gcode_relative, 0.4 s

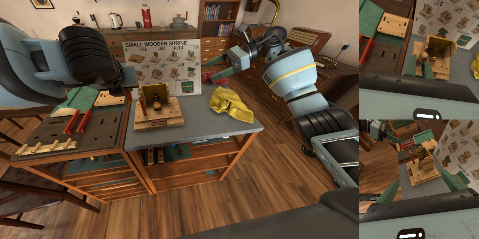R 657 -217 1028, 14 88 -45, 99 -16 -1, 110. L 615 104 1008, 71 1 -71, 1 -100 -1, 15. Base. Head -10 46. Camera 218 -14 1233, 68 -12 -72, -17 -98 0

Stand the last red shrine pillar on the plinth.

T2 G91 G1 X26.8 Y-89.8 Z0.3 A0.1 B0.2 C0.7 S0.0
